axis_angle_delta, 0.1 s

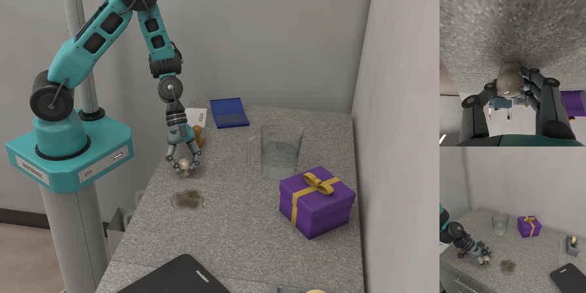R 382 155 31, 53 -31 -79, 47 88 -3, 28, tips 0 -25 122, 19 17 123, 0 18 123, -19 10 121. Camera 1169 -678 869, -52 65 -56, 78 63 0

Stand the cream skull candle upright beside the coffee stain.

position: -0.1 0.1 -0.2; gripper: 2.6; ring: 0.0 0.0 0.0
